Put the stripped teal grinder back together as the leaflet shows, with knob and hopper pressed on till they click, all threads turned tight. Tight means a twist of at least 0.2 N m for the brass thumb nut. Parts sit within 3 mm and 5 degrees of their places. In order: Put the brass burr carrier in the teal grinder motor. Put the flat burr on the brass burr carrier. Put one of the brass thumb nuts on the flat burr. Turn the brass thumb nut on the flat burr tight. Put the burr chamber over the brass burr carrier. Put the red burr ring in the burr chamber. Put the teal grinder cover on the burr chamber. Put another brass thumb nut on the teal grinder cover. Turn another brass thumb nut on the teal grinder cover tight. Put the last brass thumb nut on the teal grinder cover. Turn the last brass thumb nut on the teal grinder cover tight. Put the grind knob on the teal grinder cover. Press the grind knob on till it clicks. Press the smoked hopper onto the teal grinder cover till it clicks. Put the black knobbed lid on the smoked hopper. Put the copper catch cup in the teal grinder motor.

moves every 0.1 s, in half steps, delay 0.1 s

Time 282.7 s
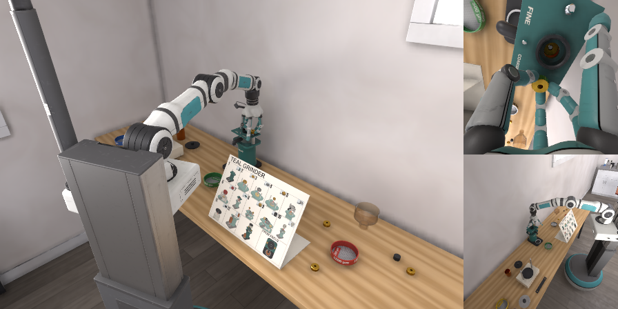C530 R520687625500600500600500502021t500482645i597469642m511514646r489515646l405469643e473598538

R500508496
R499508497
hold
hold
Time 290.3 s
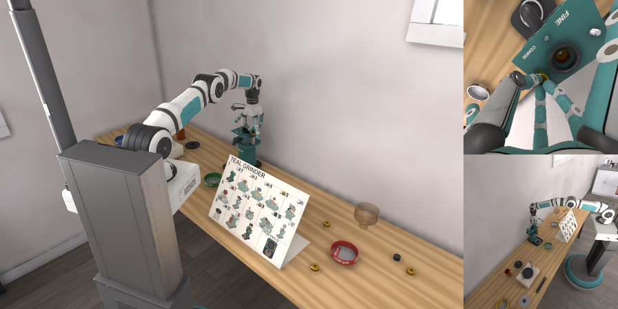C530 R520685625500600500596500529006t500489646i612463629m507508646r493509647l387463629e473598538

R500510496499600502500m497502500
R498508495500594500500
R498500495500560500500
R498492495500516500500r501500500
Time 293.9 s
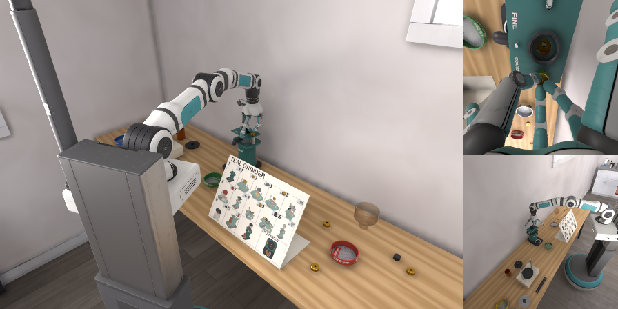C530 R520684625500600500599500488007t500488647i612463629m508509647r493509647l387463629e473597537

R500498496500438500500
hold
hold
hold
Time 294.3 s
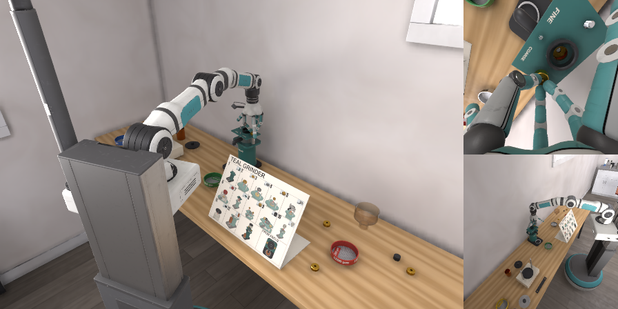C530 R520684625500600499594500534007t500489646i612463629m508509647r493509647l387463629e473597537

R502498496500458500500
R502498496502414501500
R500498496502396501500
R499498497500396500500
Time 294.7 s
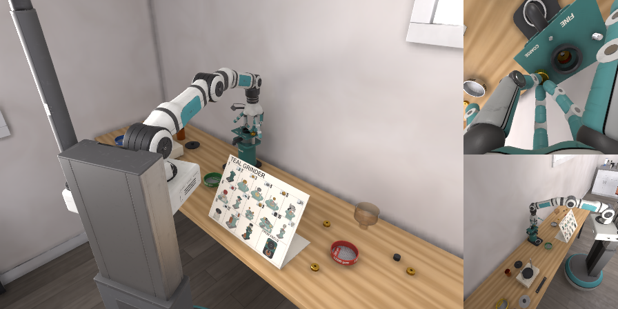C530 R520684625500600500579500561007t500489646i612463629m508509647r493509647l387463629e474596537

R499498497500396500500
R499498497500396500500
R500498496500396500500
R500500496500406500500
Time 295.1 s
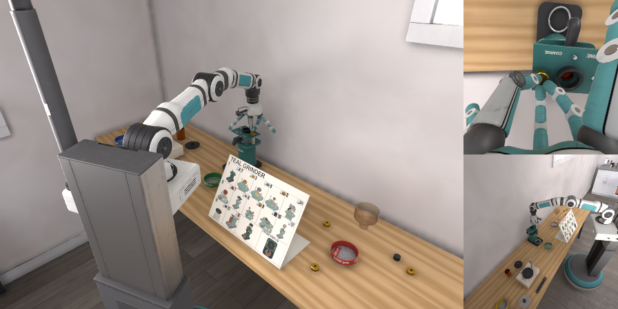C530 R520684625500600500504500600007t500489646i612463629m508509647r493509647l387463629e473596537

R500508496
R499514497500504500500
R499512497500554500500
R500510496500586500500
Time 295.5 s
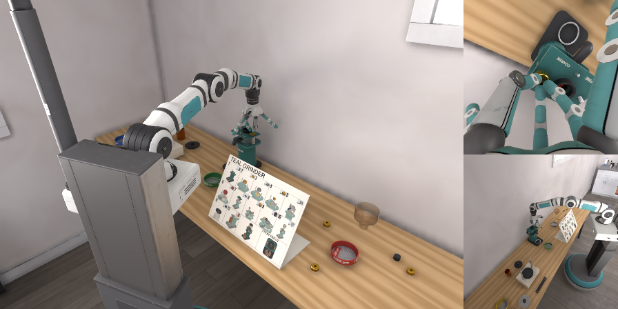C530 R520685625500600500476500597006t500489646i612463629m508508646r493508646l387463629e474597537

R500510496500598500500
R500510496499602502500m498502500
R500510496499602502500t500500501
R500510496498602499500
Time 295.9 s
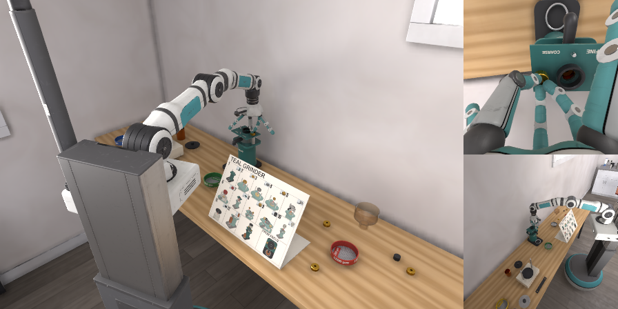C530 R520685625500600500550500586006t500489646i612463629m508508646r494508646l387463629e474598537

R499510497498602499500m497502501
R499510497500602500500
R502510496500602500500m499501500
R500510496500602500500t500499500m499501500
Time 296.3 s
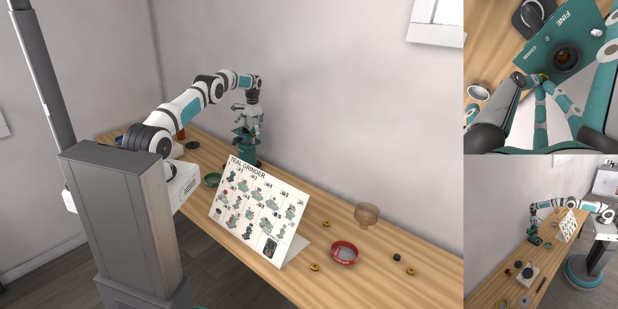C530 R520685625500600500592500538005t500490647i612463629m507508647r493509646l387463629e474599538

R500510496500602500500t500498500
R502508496500594500500m499501500
R500500496500560500500
R500492496500516500500t500499501
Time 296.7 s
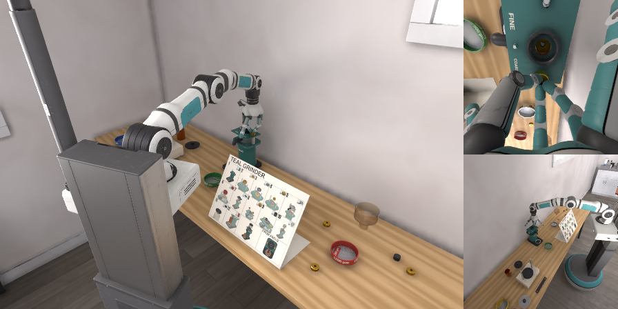C530 R520685625500600500593500462005t500489646i612463629m507508646r493508646l387463629e474598537

R499490497500462500500
R499492497502420501500
R500494496502400501500t500501500m499500500
R500496496500396500500
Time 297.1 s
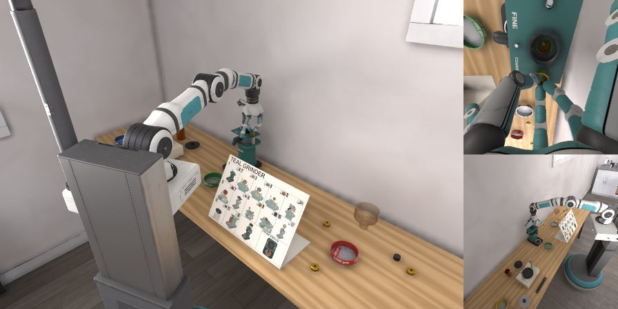C530 R520684625499600500600501497007t500488647i612463629m507509647r493509647l387463629e474597537

R500498496500396500500
R499500497500396500500
R502498496500396500500
R500498496500396500500
